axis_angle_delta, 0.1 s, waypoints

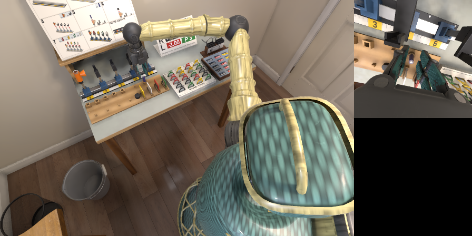R 614 -512 70, 0 1 -100, -72 -70 -1, 30. Base. Camera 232 148 817, 14 -49 -86, -97 -26 -1

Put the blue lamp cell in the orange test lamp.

position: 0.0 0.0 -0.8; rotation: -0.97 0.02 -0.23 0.2
base: 0.1 0.0 0.0
